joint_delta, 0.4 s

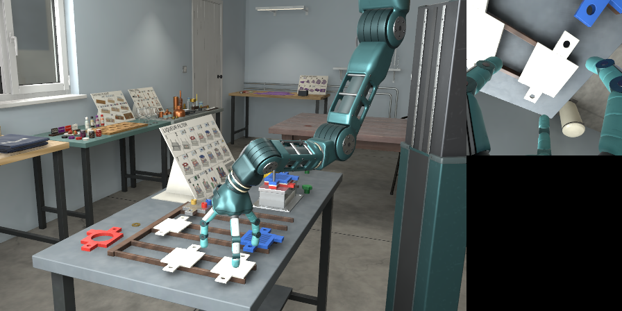R joints -35 26 71 -36 -79 -115, 507 221 867, 0 0 -100, -87 49 0, 127, tips 0 -72 153, 62 36 153, -62 36 152. Torso joints 756. Base. Camera 615 1201 1316, -11 -97 -22, -99 11 1

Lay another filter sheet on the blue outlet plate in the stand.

R501502420489563547474t500513500i488493500m514492500 B500500500
